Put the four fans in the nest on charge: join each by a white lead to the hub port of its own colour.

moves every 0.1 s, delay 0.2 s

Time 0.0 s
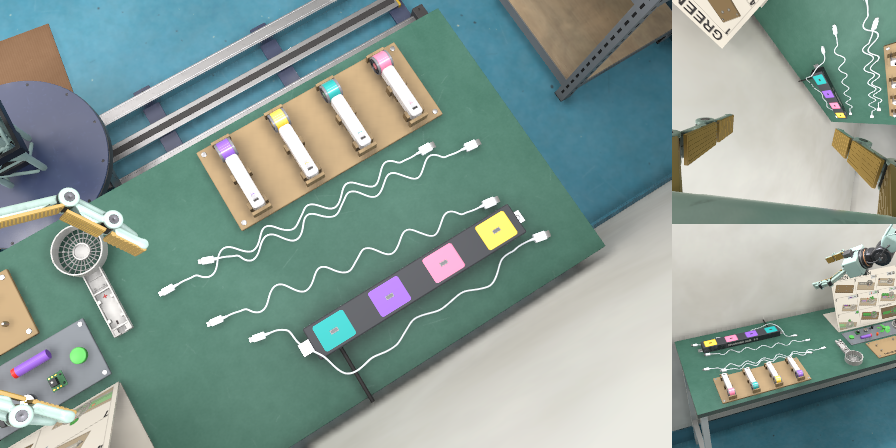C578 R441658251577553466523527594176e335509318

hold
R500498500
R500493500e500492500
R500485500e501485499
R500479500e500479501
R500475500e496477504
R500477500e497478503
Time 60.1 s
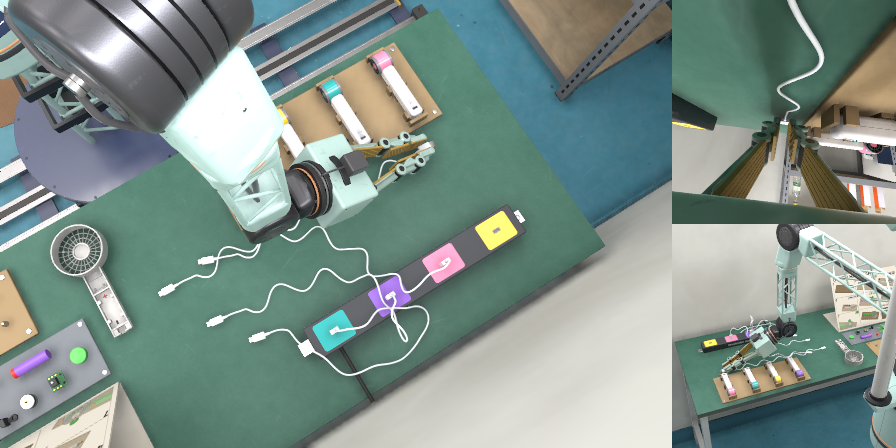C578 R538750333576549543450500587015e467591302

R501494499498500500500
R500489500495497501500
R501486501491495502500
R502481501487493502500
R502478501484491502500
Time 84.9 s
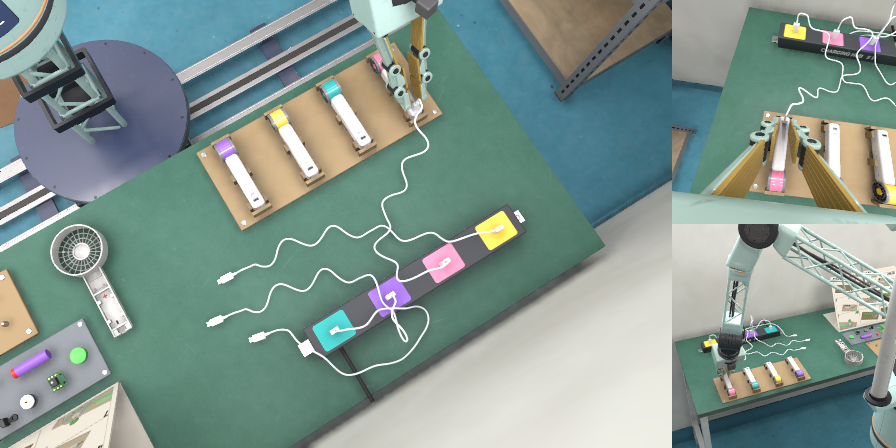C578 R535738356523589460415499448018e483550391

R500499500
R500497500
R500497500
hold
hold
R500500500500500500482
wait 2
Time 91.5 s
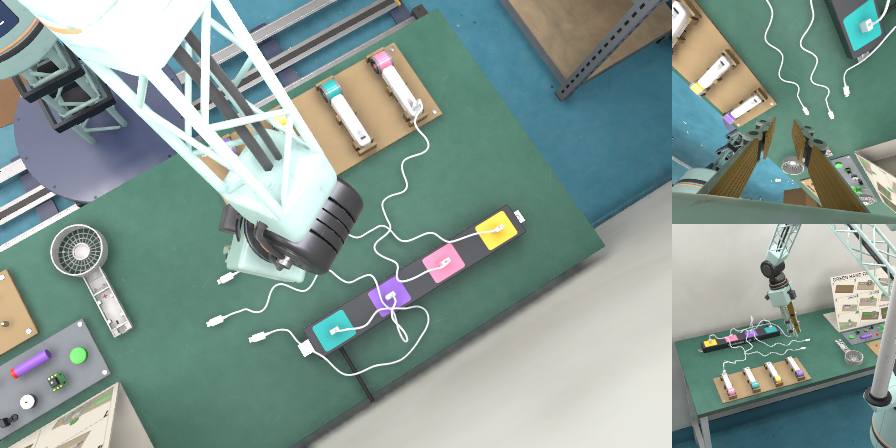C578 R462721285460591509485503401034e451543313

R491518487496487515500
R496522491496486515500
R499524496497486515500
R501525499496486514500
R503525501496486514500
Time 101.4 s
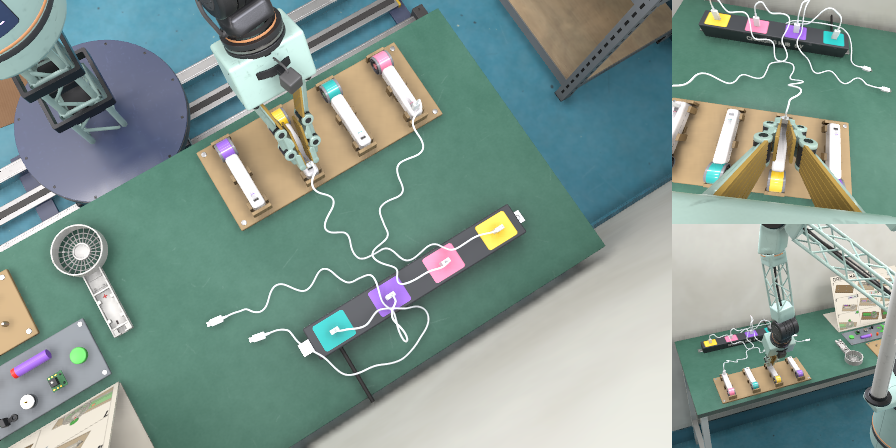C578 R488738327524588460415500447011e476546359

hold
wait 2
R500495500
R500490500
R500487499502499500500
R500487498504498501500
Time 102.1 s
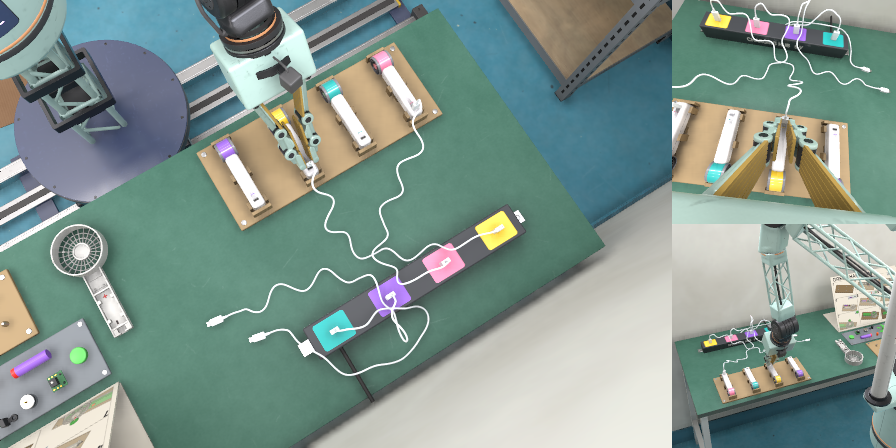C578 R488737327524588460415500447011e474543359

R500484497507495502500
R501479496509493503500
R500476494510492504500
R499475492509491504500
R496477488508491505500
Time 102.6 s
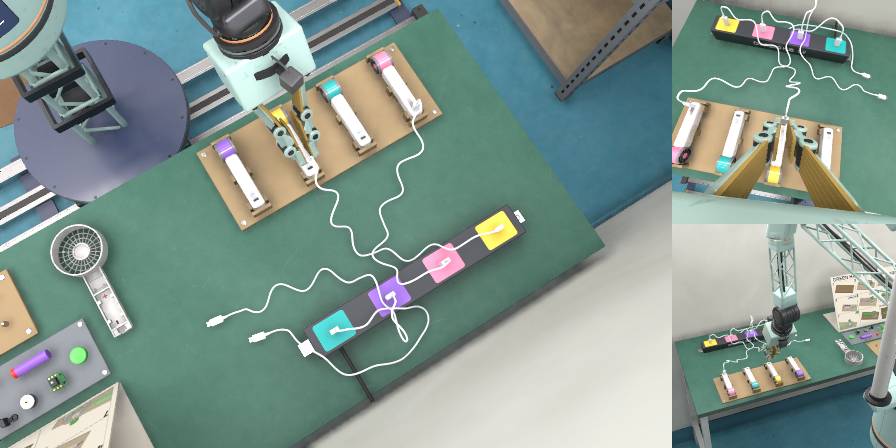C578 R488727326524592471419502441011e462529351

R495482483508491505500
R494489478507491506500
R493494474506491506500
R494498474505491507500
R493500474505490508500
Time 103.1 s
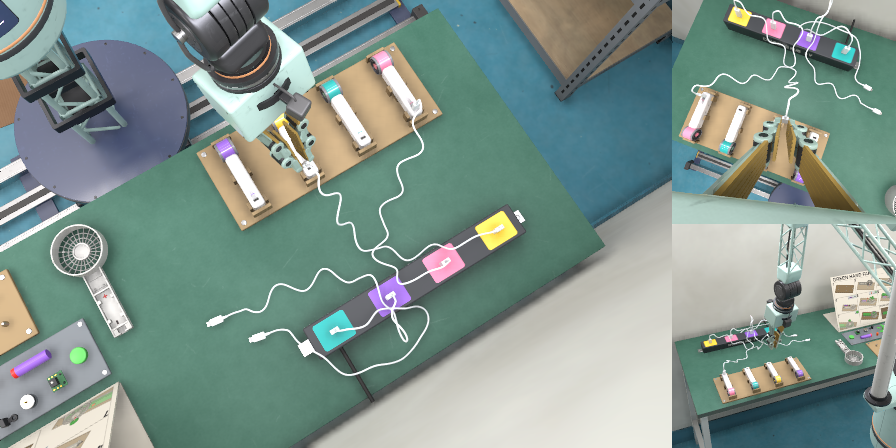C578 R485718317518598487431504428011e447520338

R492501475504489508500
R492501474503489508500
R493500475502488509500
R494501475501487510500
R495503476500487511500
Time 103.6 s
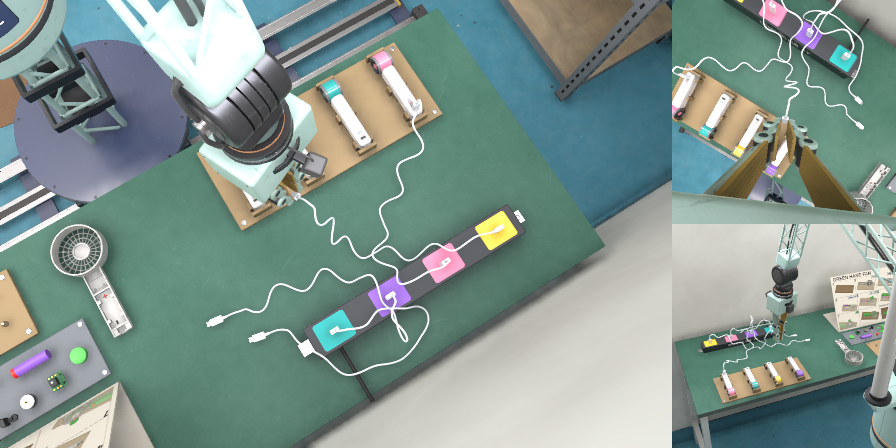C578 R482717303505600499447502415011e443523327

R495506478500487512500
R497512482500487512500
R499517487500486513500
R501520492500486513500
R503521496499486513500
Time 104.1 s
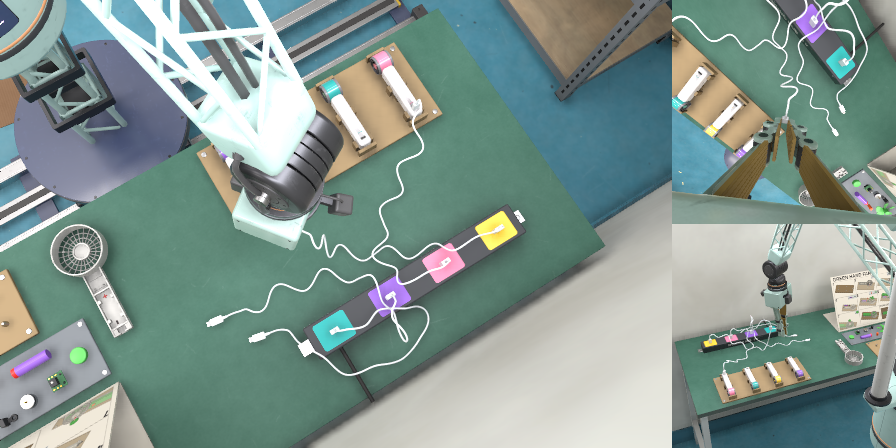C578 R479721291484599502470497405011e450534321

R504521500499486512500
R505521502499486512500
R504522502499486513500
R504522502499486513500
R504521503498486513500
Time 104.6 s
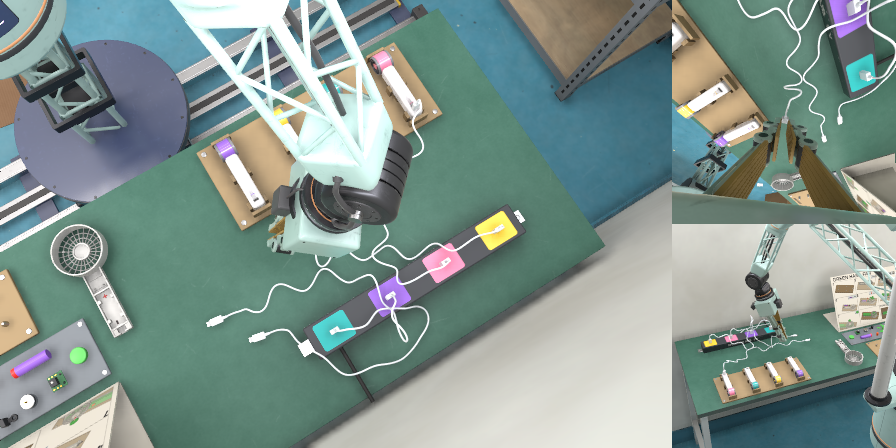C578 R480732290461592496497494400011e465554324

R504520504498486513500
R504519504497486513500
R503516504497487514500
R503514505497487514500
R503513504497487514500
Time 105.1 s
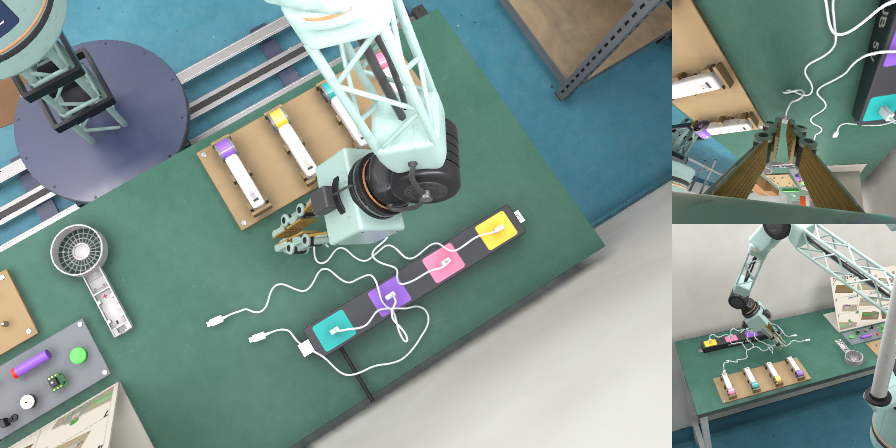C578 R482742291441579482524496403011e480575332

R502511504496488513500
R502510504496489512500
R501508503497492509500
R500507502498496505500
R500505501
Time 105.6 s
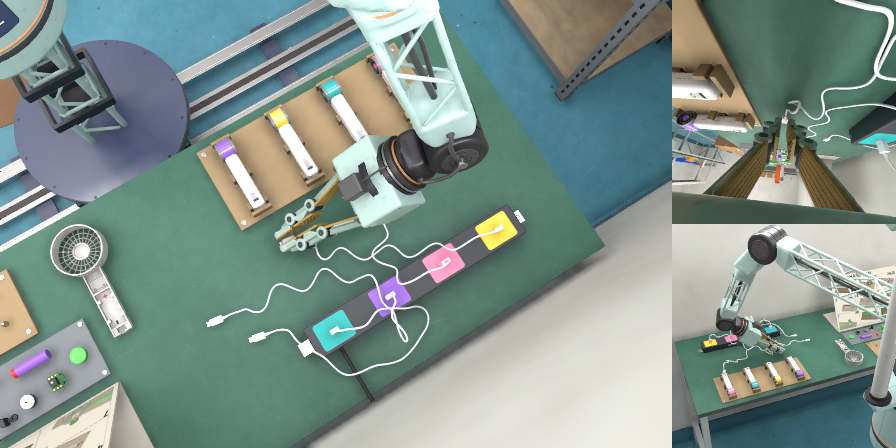C578 R483748293430562466544500410011e489593342

R500504500
R500503500
R500501500501500500510
R500500500500500500509
hold
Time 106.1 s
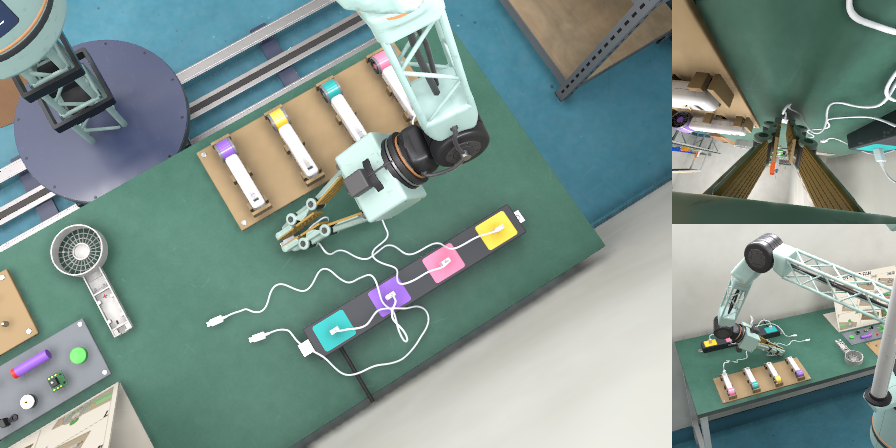C578 R483750293429560463546500411011e490596343

hold
R500500500501500500513
R500497500
R500494500500500500500
R503494502497500504500
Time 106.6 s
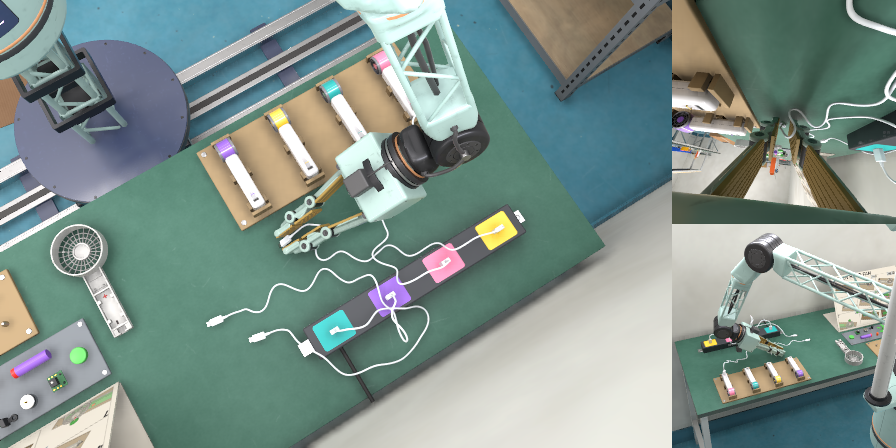C578 R483750293429560464546501411021e490595343

R506495503496500508500
R507497503495500510500
R505496502495500509500
R502498502
hold
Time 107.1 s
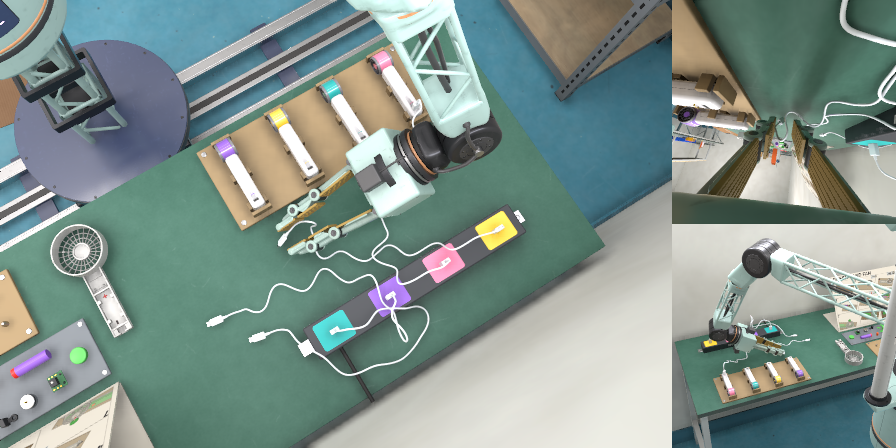C578 R486747294423550461545501411034e493605347

R500500500499500501500
hold
hold
hold
hold
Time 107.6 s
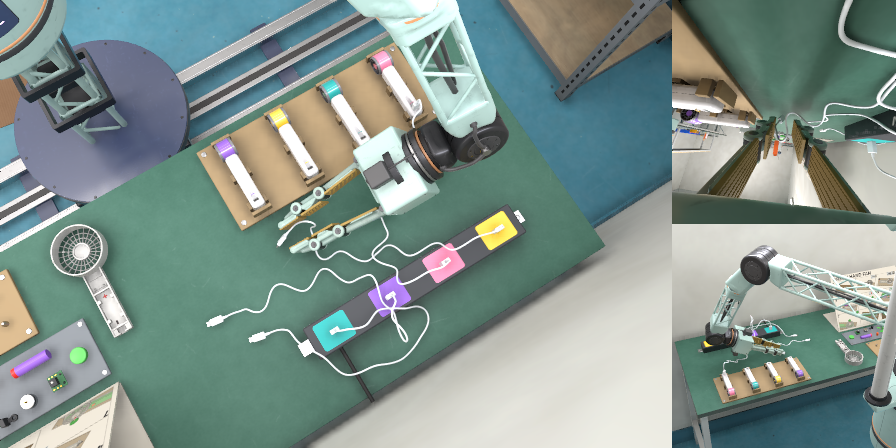C578 R486747294421547460545500411034e493607347

hold
hold
hold
hold
hold
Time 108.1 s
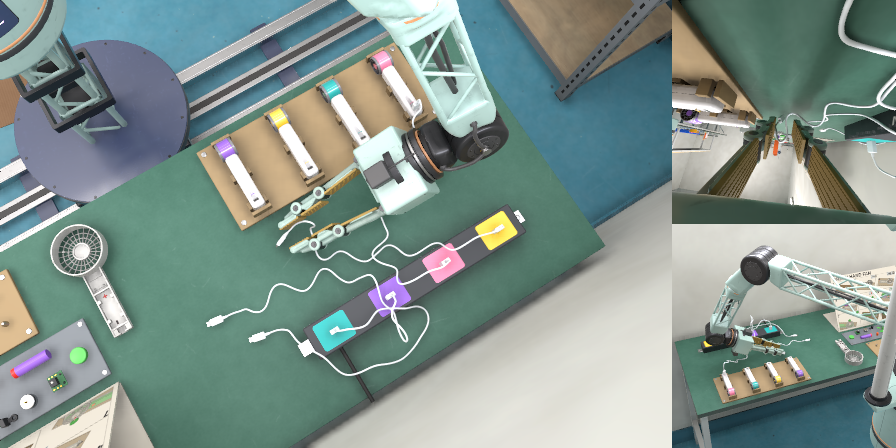C578 R486747294421547460545500411034e493607347

hold
hold
hold
hold
hold
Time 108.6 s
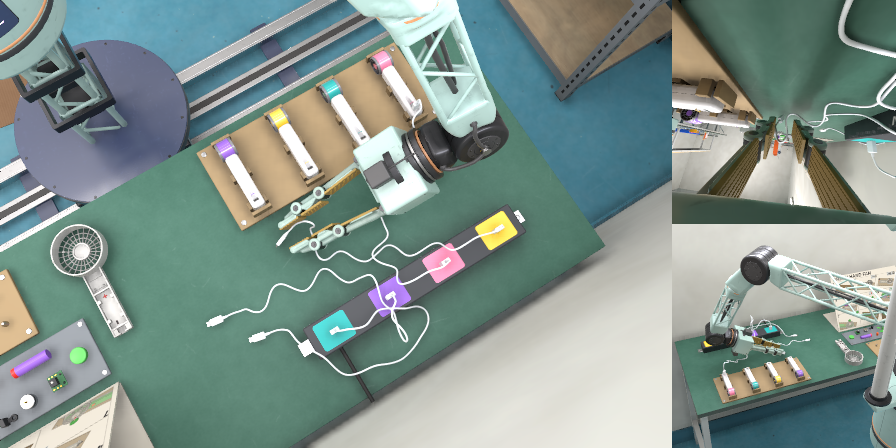C578 R486746294421547460545500411034e493607347

R498498499505496497500
R495496499510493494500
R494494499512492492500
R496496499513492491500
R495495499513492492500
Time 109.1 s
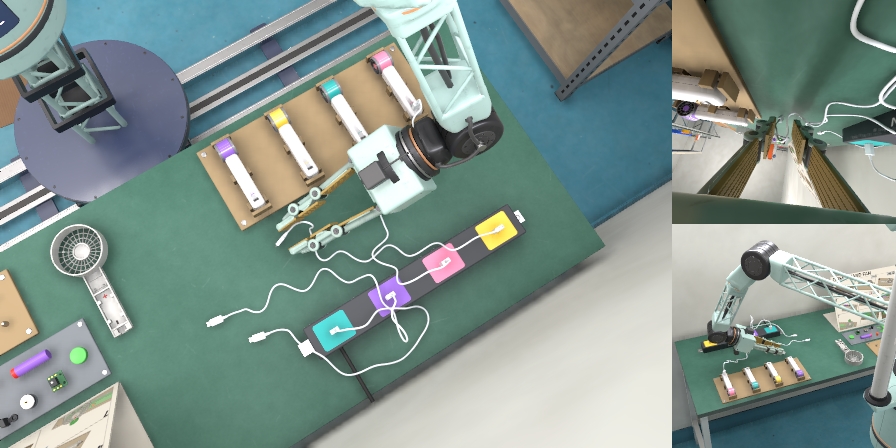C578 R485745294427554459552506415034e491594346

R495495498513493492500
R496497498513493492500
R496497498513493492500
R495498498513493492500
R495499498513493492500
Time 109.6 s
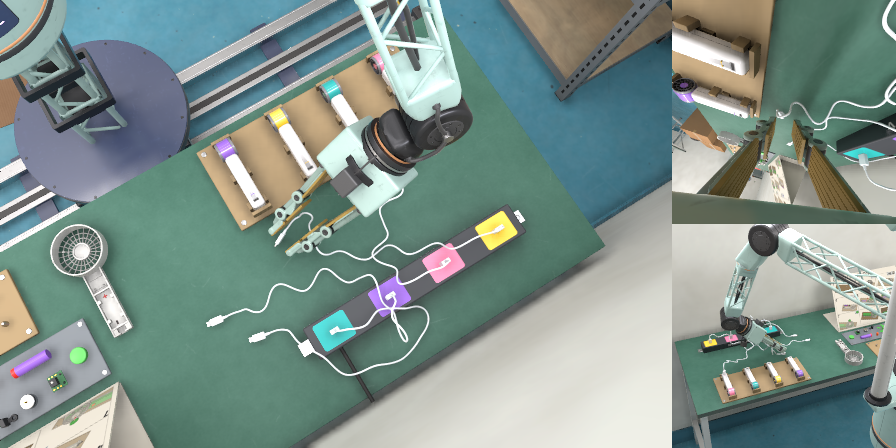C578 R482744293442573463567516427034e483573341

R496499498513492492500
R497499498511493493500
R498500498507496496500
R499500499
hold
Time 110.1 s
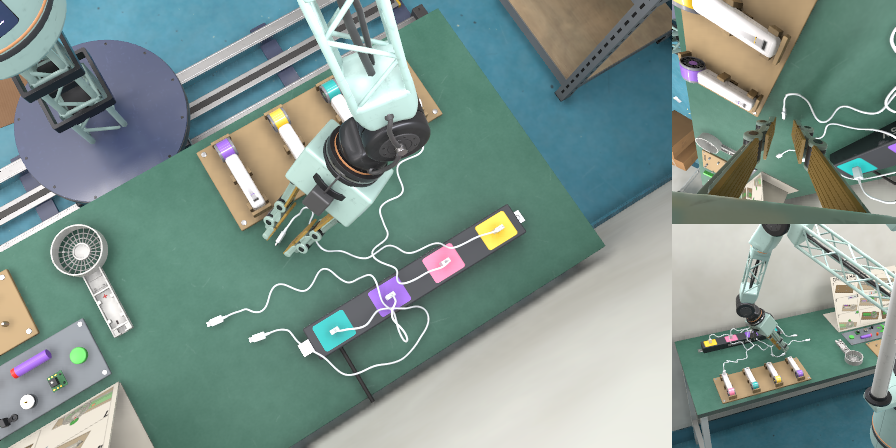C578 R480743292458586472579520441034e474561334

hold
hold
R500500500
hold
hold
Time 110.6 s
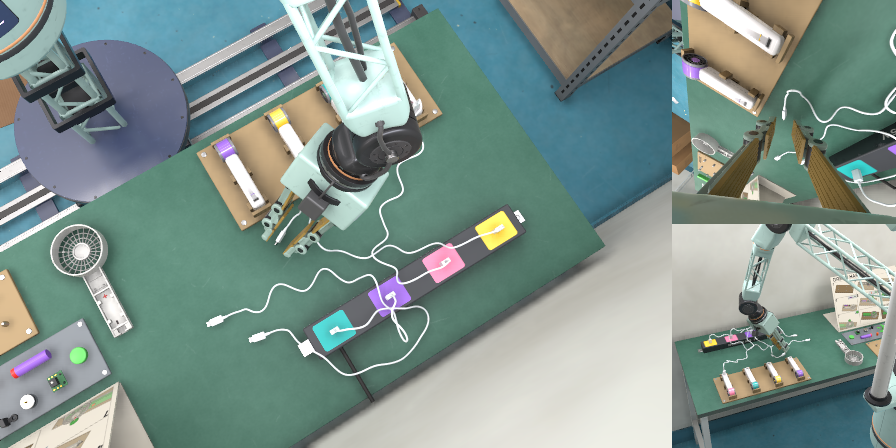C578 R480743292458587474579520442034e474561334

hold
hold
hold
hold
hold
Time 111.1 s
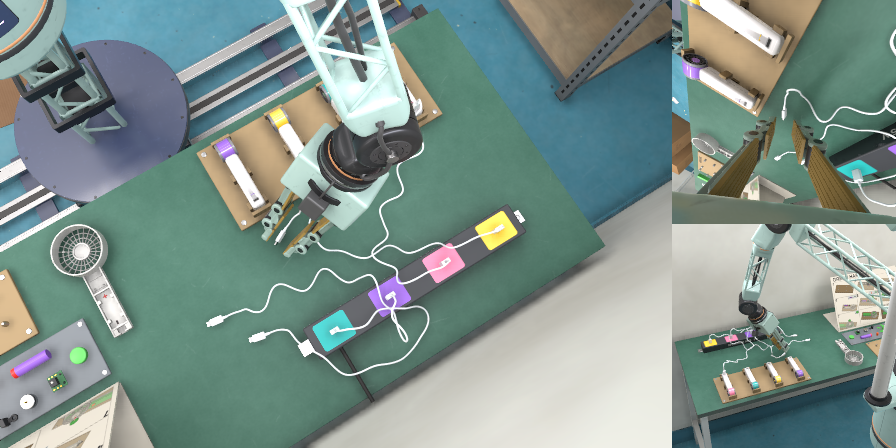C578 R480743292458587474579520442034e474561333

hold
hold
hold
hold
hold
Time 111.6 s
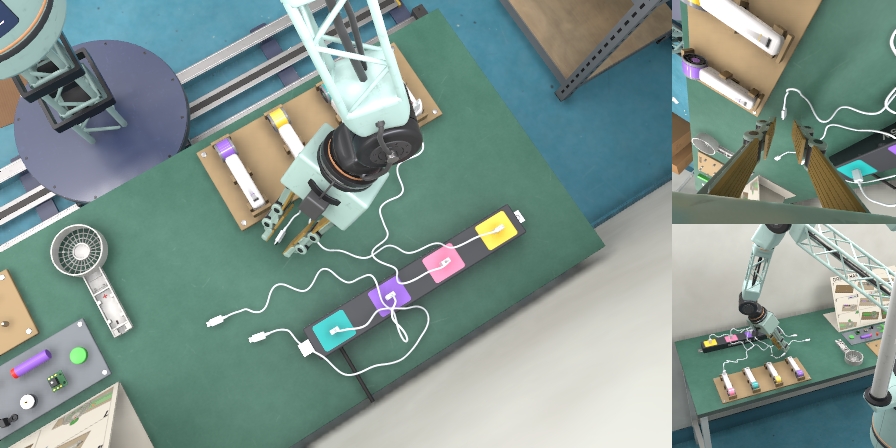C578 R480743292458587474579520442034e474561334

hold
hold
hold
hold
R500501502494501502487
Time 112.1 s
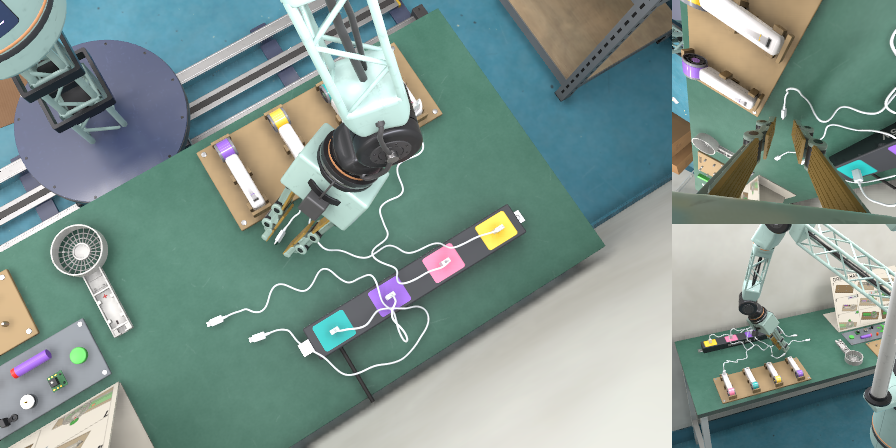C578 R480743292458587474579520442034e474561334

R500501504488501505500
R501502506484501507500
R501502505483501507500
R500503505483501507500
R501503505483501507500
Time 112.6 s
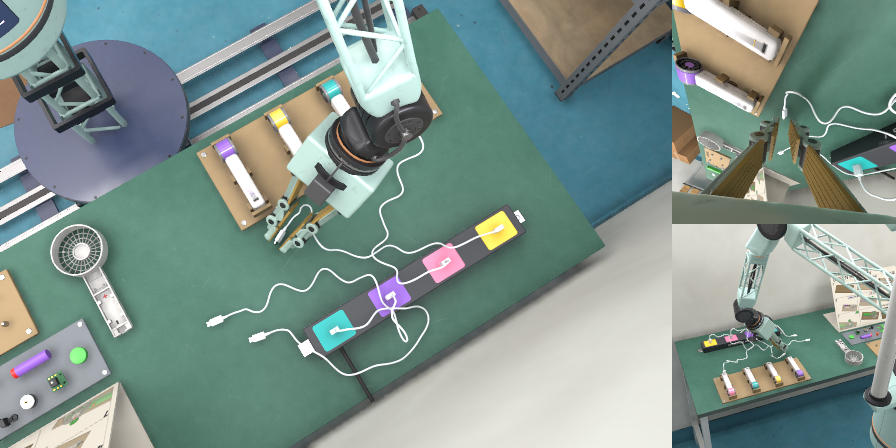C578 R480744294451578461576516437021e482569344

R501504505483501507500
R501505504483501507500
R500505504483501507500
R500505505484501506500
R501503503490500504500
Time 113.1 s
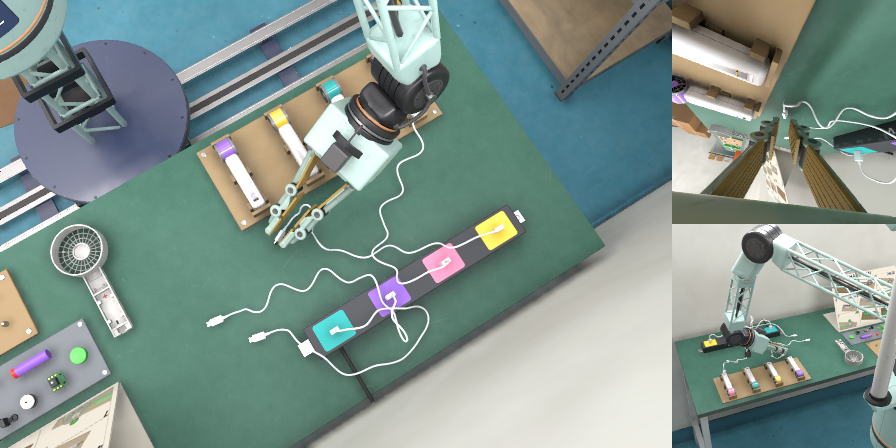C578 R480746296442557442573505431021e492588356

R500502501496499502500
hold
hold
hold
hold
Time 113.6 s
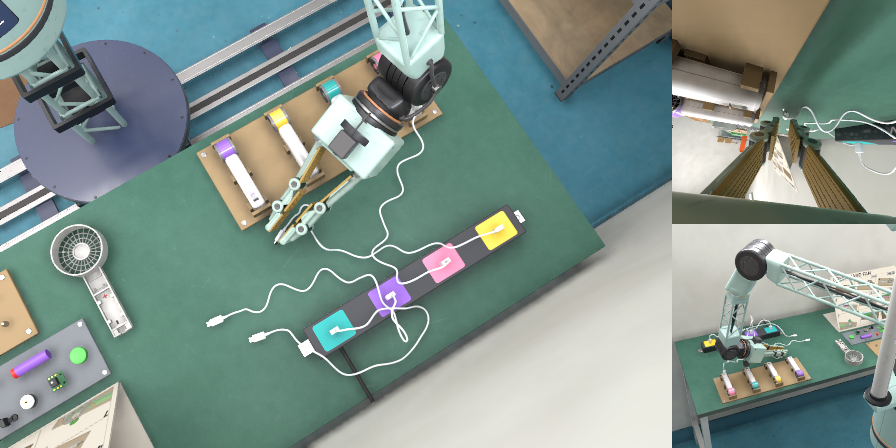C578 R480747297439547436572500431021e495595360

hold
hold
R500500499
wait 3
R501505500
R502509500
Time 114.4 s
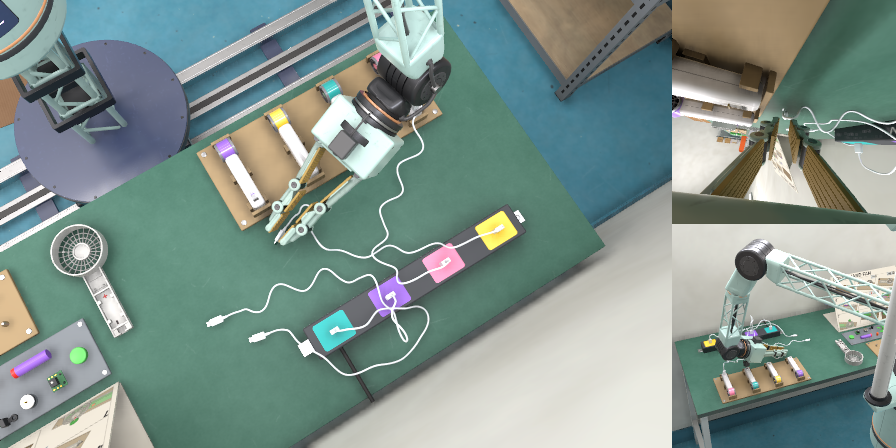C578 R480747297439547436572500431021e495595360

R501509500
R501507500
R500504500
R500503500
R500503500501500500490
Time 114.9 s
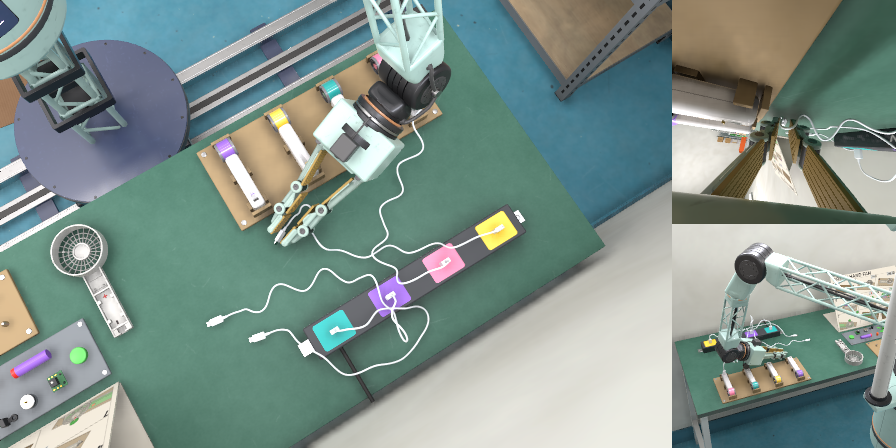C578 R480750297439546436572500431021e496599360

R500503500501500500490
R500503500501500499490
R499503501501500499482
hold
hold
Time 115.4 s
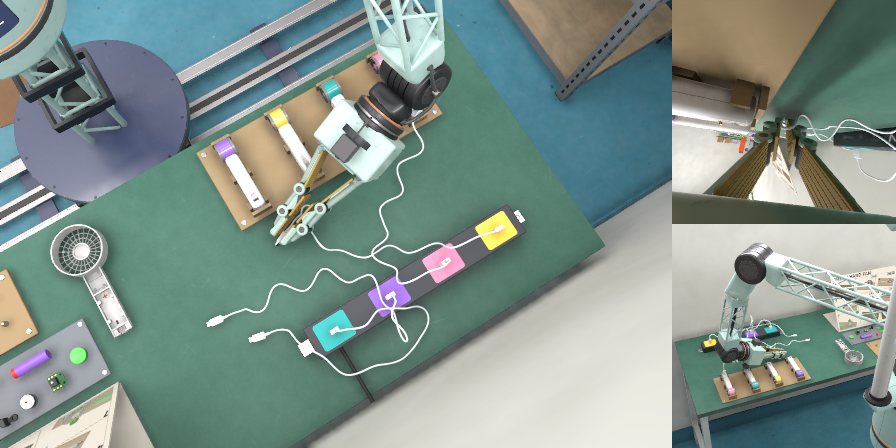C578 R481750297439547436572500431010e496599360

hold
hold
R500500500
R500496500
R500490500503500496500
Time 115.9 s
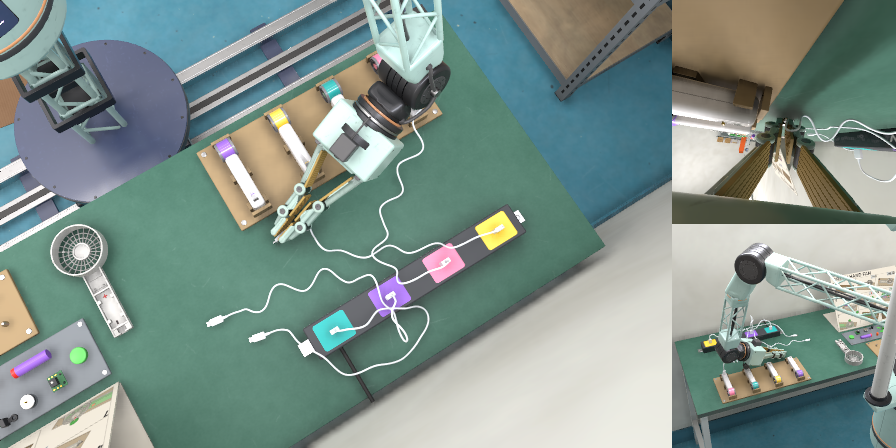C578 R480750297439547436572500431005e496599360

R499484499506499492500
R497478499509499489500
R497474499511500487500
R497470499512500486500
R497468499511501486500
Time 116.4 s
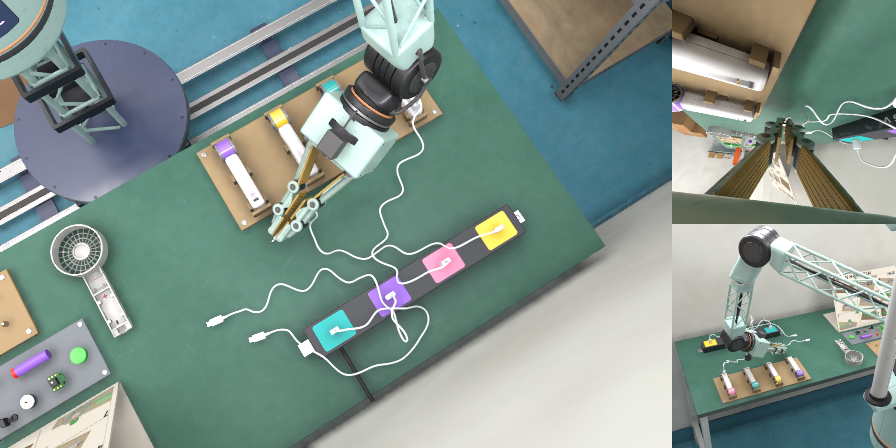C578 R480741296449562440574496433005e489576356

R497467500511501485500
R498468501511501485500
R499469505511501485500
R503474511512501485500
R507481516512500485500
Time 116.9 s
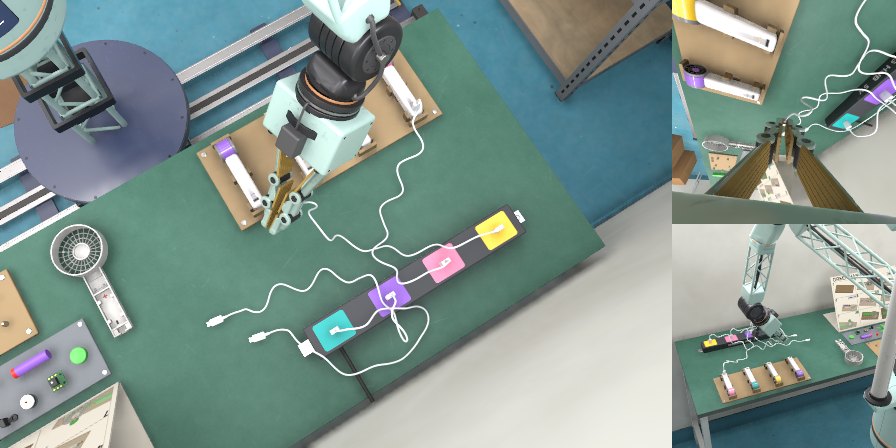C578 R478724297471584454572487432005e469540349

R510489519513499485500
R512494521513499486500
R514497520513499486500
R516500519514499485500
R515501519514499485500
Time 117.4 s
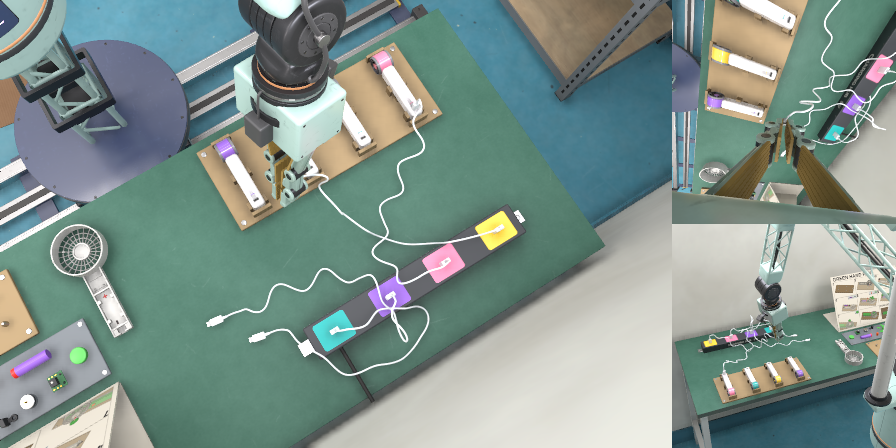C578 R484717308496596473569483430005e454523346

R511502521515500486500
R505505523516501487500
R500510521516501488500
R496521515517503489500
R493529509518505490500
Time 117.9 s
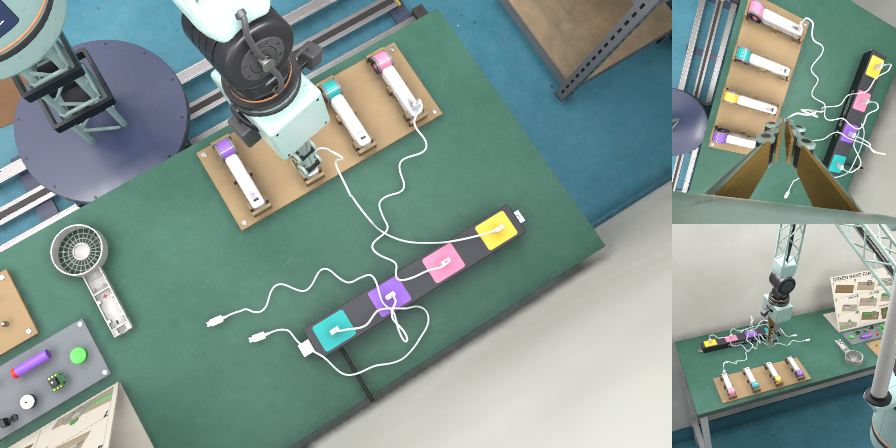C578 R490718319520598497565484425005e447521336

R496529501518506490500
R495525498516506490500
R496521496513506491500
R498517496510505493500
R499512498
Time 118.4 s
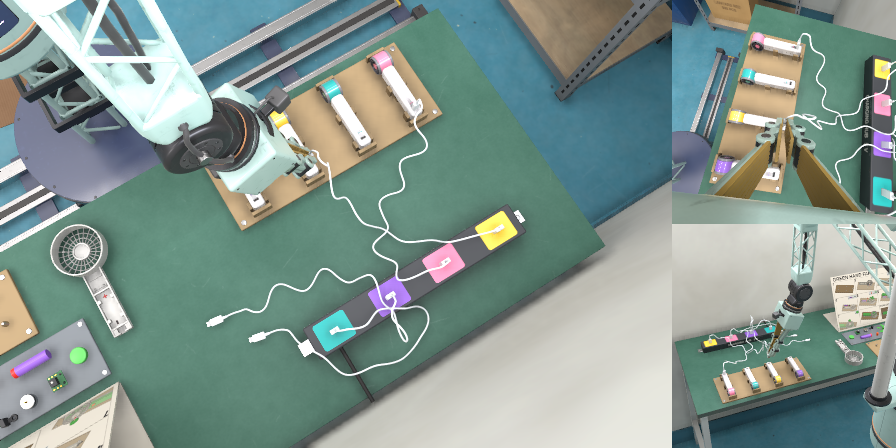C578 R487731321537591521554497416005e446537312

R499510499502501499500
R500507499
R500505499
hold
hold
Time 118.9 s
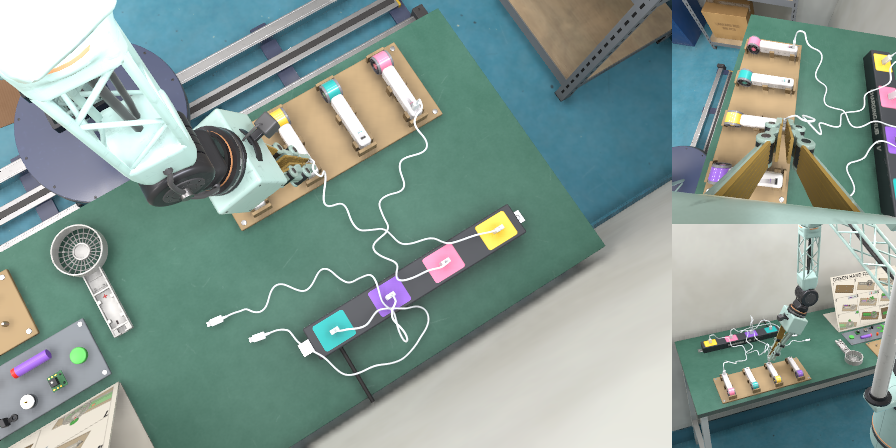C578 R487736320540588525552500415005e446544305

hold
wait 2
R500502501499500501500
R500504501499500502500
R501504501
R500503500
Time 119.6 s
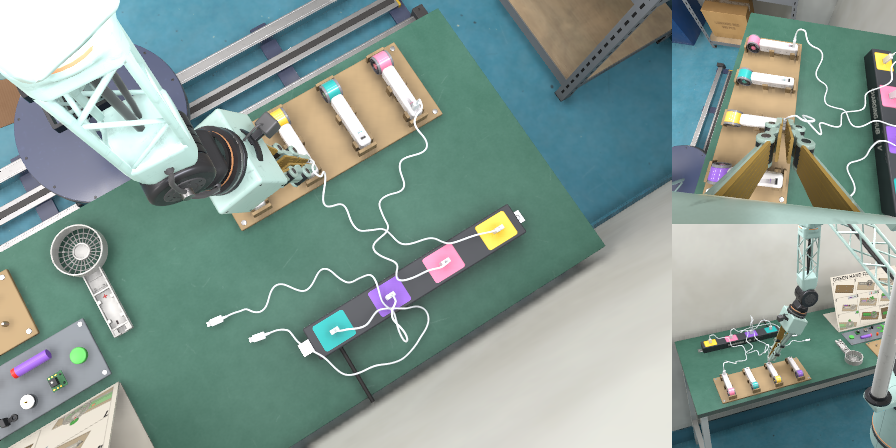C578 R487737321539589524552500415005e447544306

R500502500
R500502500
R500502500
R500503500
hold
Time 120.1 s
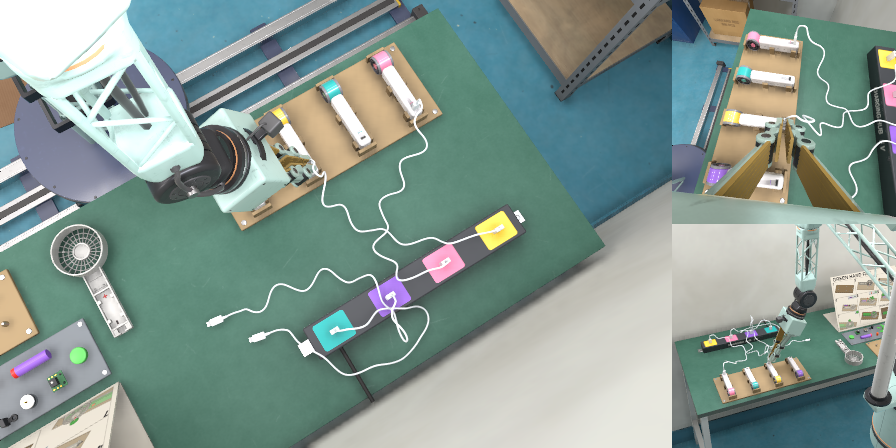C578 R487738321539589524552500415005e447545306

hold
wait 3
R501504500
R501506500
R501508500
R501509501
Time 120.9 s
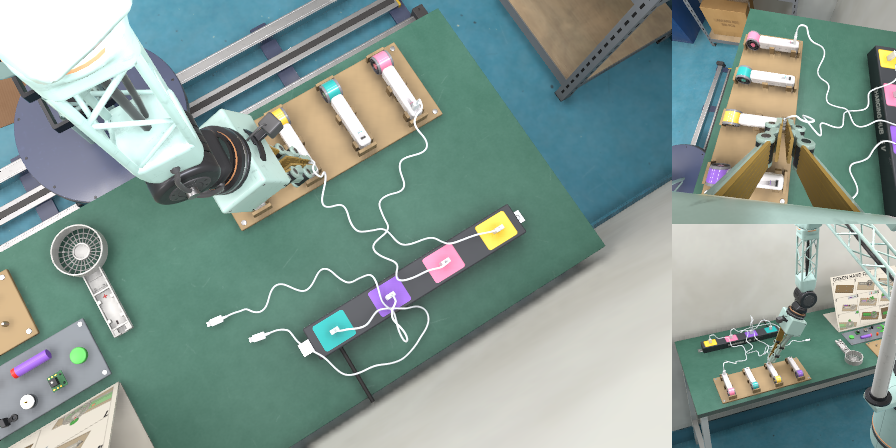C578 R487739321539589524552500415005e447546306

R501510501
R501509500
R501510500
hold
R501507500
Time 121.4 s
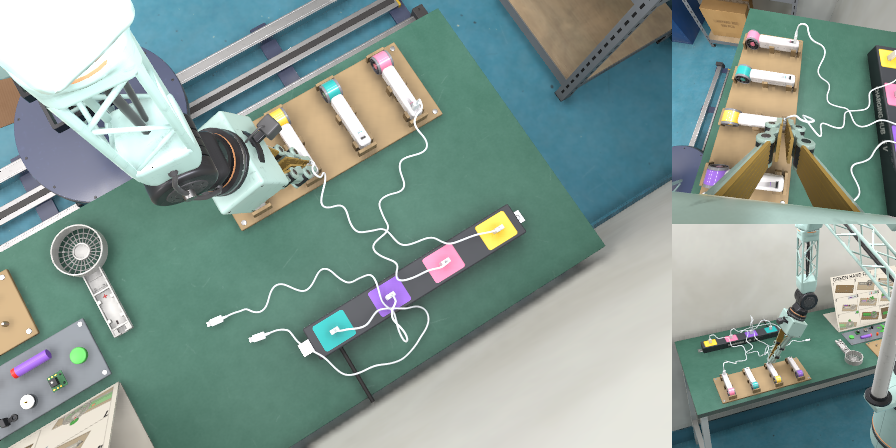C578 R487740321540588525553500415005e448547305

R501505500
R501504500
hold
hold
R501502500
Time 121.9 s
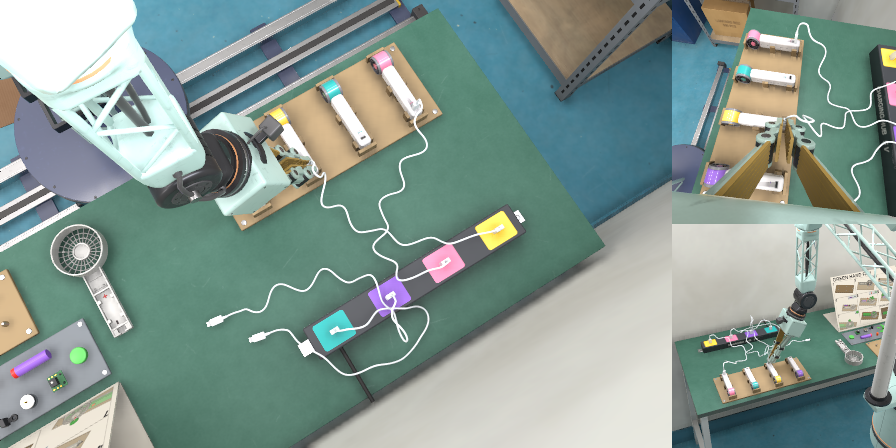C578 R487740321539589524552500415005e448547305

R500500500
R500499500499500501500
R500498500
hold
hold
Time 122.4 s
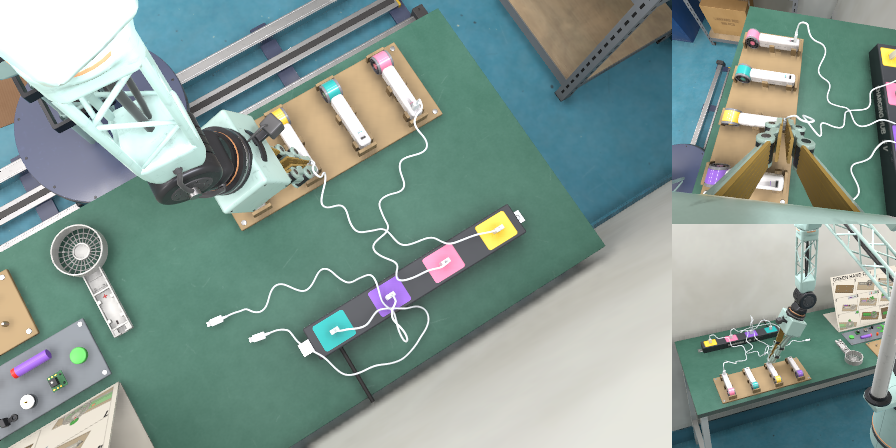C578 R487739321538589523552500415005e448546306

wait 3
R500501500
R500502500500500500524
R500502500
hold
hold
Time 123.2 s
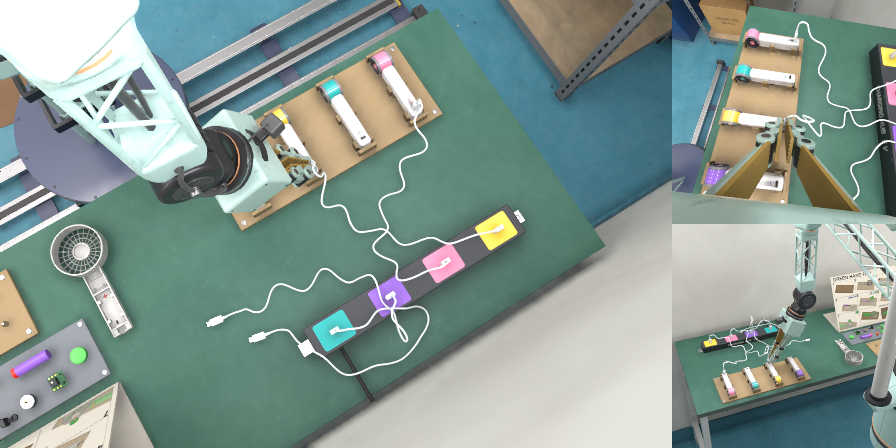C578 R487739321538589524552500415005e448546306

hold
hold
R499499500
R498495498
R495489497
R492481495498500501500
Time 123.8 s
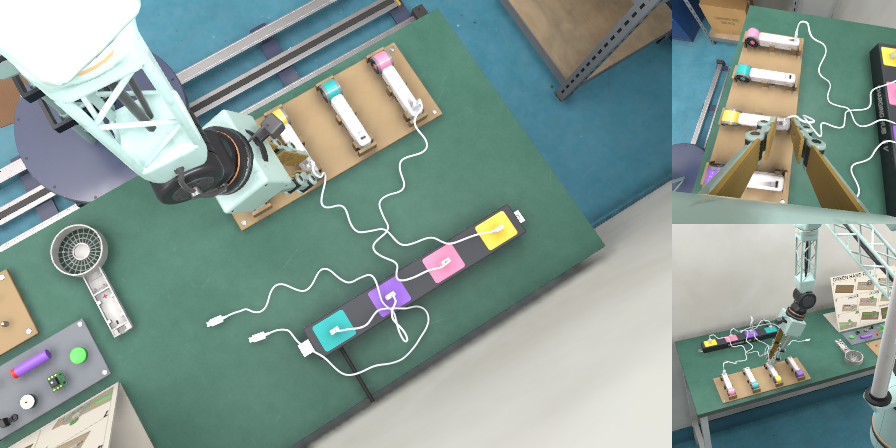C578 R487739321538589523552500415030e447545306

R489475492496500502500
R485472487492499506500
R483473480487499510500
R483479475486499512500
R482488471486499514489
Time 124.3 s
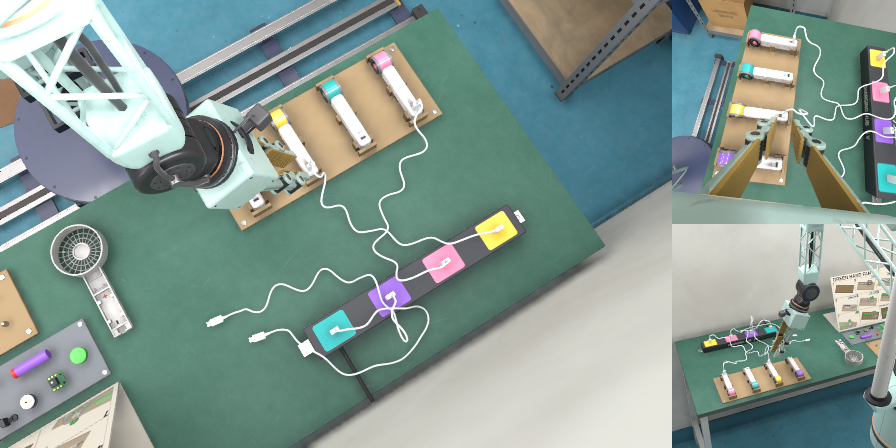C578 R481727315534593515553495415030e440529314

R482494467486500515500
R483496467485501515500
R486496467486502515500
R488497470488502515500
R487497470489502515500
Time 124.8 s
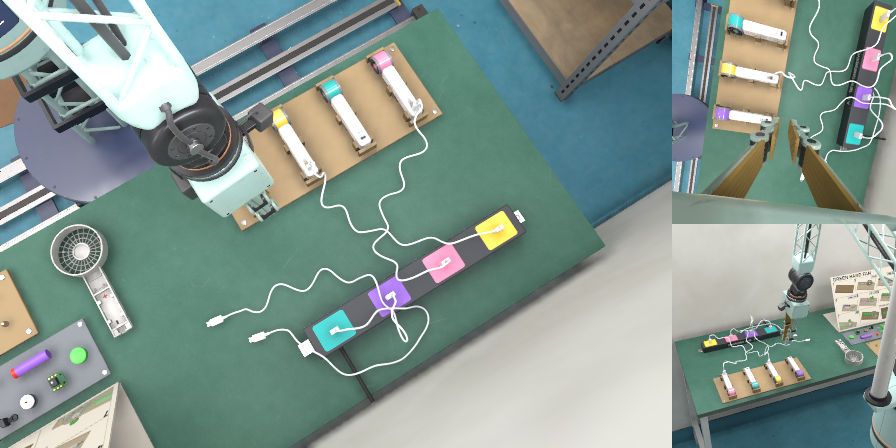C578 R471722299511599492555487418019e440523322

R486497468489502516500
R486498465488503517500
R486498465488504517500
R485499465488504517500
R485500465489505517500
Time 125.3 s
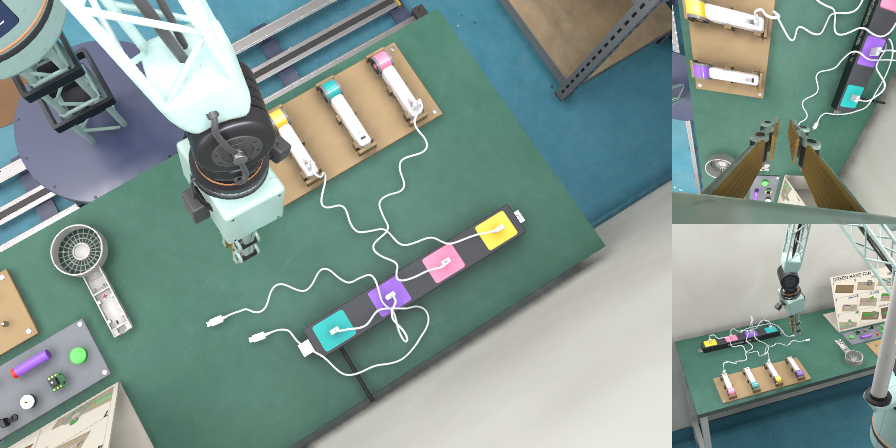C578 R462720281483595475555488417019e447529323

R486505466490505517500
R487510467490506518500
R490518473491506518500
R494527481492504518500
R497532488493503517500
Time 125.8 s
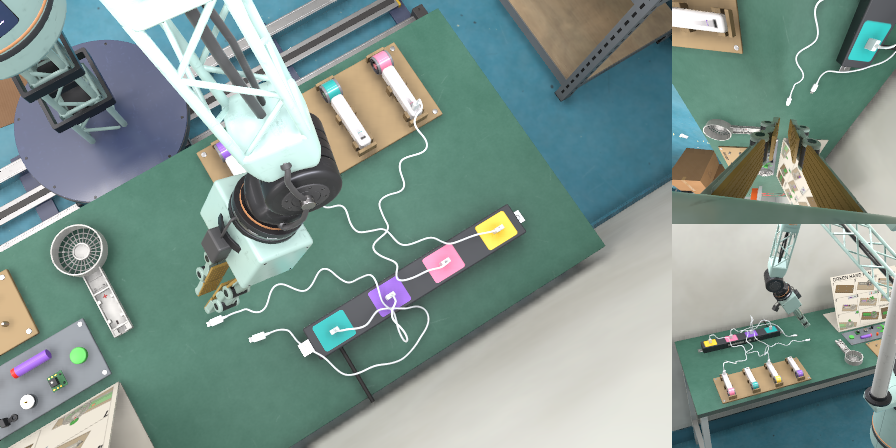C578 R454723263453581465549492413019e458548317

R501534494494502516500
R503534498494502516500
R504529500494503516500
R504524501495503515500
R502517501496502511500
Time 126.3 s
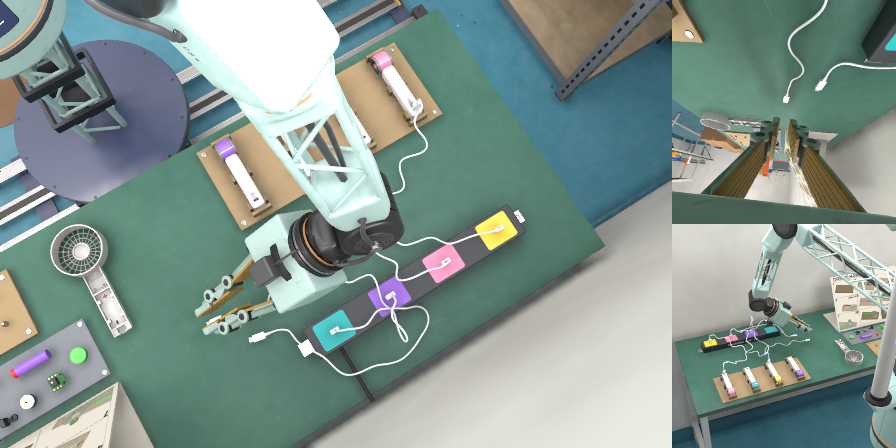C578 R454739258428560465544499410019e474585314

R501512500497501506500
R500507500498500503500
R500505500
hold
hold
